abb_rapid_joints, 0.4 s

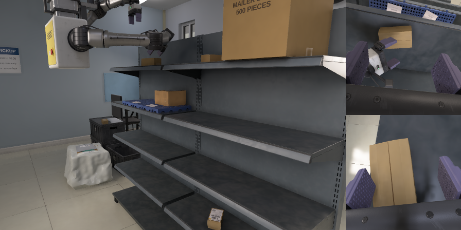R joints 88 27 -73 74 -55 78 -58, 597 -46 1069, -20 73 -66, 97 26 0, 94. L joints 140 6 -105 74 -40 97 -116, 448 -33 1278, 0 0 -100, 0 100 0, 94. Torso joints 675. Base. Camera -328 -1538 915, 58 79 -18, 81 -59 0
T_ROB_R: MoveAbsJ [88.5,26.7,-73.5,73.5,-54.7,78.2,-57.8], vmax, fine, tool0;
T_ROB_R: g_MoveTo 94.0;
T_ROB_L: MoveAbsJ [139.9,6.3,-105.3,73.7,-40.4,97.2,-116.2], vmax, fine, tool0;
T_ROB_L: g_MoveTo 94.0;
Set_torso [674.7];
Set_base [0.0,0.0,0.0];

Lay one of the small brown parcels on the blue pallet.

T_ROB_R: MoveAbsJ [87.8,30.9,-72.7,76.9,-54.4,79.0,-58.4], vmax, fine, tool0;
